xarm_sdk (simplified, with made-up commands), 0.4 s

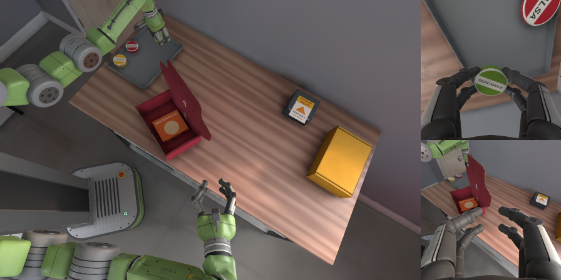R 632 -159 319, 18 85 -49, 98 -15 10, 28, tips 18 -22 146, 18 22 147, -18 22 147, -18 -22 147. L 563 582 84, 13 6 -99, -42 91 0, 36, tips 19 26 147, 18 -26 147, -18 -29 146, -18 29 146. Base. Camera 567 -210 947, 13 28 -95, 97 -21 7
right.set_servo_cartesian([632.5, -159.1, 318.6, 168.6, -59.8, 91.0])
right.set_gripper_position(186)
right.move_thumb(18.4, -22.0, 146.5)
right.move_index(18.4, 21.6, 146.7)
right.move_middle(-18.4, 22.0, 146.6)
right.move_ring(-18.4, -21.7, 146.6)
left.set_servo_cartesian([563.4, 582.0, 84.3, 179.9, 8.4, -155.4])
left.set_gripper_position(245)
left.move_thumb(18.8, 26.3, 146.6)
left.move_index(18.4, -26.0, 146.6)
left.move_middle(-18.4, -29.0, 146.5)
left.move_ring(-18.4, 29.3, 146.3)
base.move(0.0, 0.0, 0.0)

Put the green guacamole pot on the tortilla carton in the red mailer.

right.set_servo_cartesian([632.0, -160.2, 318.6, 168.6, -59.9, 91.0])
right.set_gripper_position(189)
right.move_thumb(18.4, -22.3, 146.9)
right.move_index(18.4, 21.9, 146.8)
right.move_middle(-18.4, 22.3, 146.7)
right.move_ring(-18.4, -22.0, 146.6)
left.set_servo_cartesian([511.3, 495.6, 103.6, 180.1, 8.1, -156.2])
left.set_gripper_position(140)
left.move_thumb(18.8, 16.3, 143.6)
left.move_index(18.4, -13.1, 142.6)
left.move_middle(-18.4, -16.0, 143.5)
left.move_ring(-18.4, 17.3, 143.3)
